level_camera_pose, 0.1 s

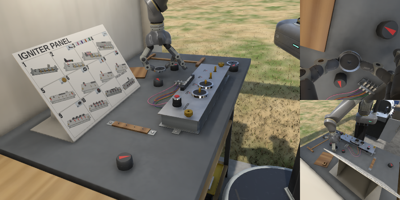R 18 383 1058, 1 100 0, 99 -1 15, 47, tips 0 -37 160, 30 107 170, 0 33 161, -30 108 170. Base. Camera 428, -3 46 89, 100 8 0
R505596514501600500599499515047t500500500i500500500m500500500r500500500 B500500500

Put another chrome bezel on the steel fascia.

R509587513501600500599499515032t500504496i500494503m500496499r500495503
